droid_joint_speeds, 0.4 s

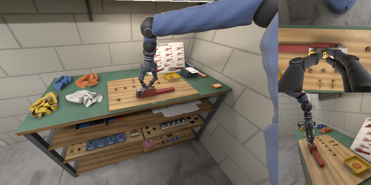R joints 122 31 -114 104 -77 23 63, 759 -149 106, 1 0 -100, -11 99 0, 7, tips 0 -15 176, 15 14 177, -15 15 177. Torso joints 522. Camera 142 -15 511, 79 -9 -60, -12 -99 0

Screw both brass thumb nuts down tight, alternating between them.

[-0.08, 0.02, 0.12, 0.00, -0.10, -0.05, 1.78, 1.00, 0.000, 0.000, 0.000, 0.000, 0.000, 0.000, 0.000, 0.000, 0.000, 0.003]
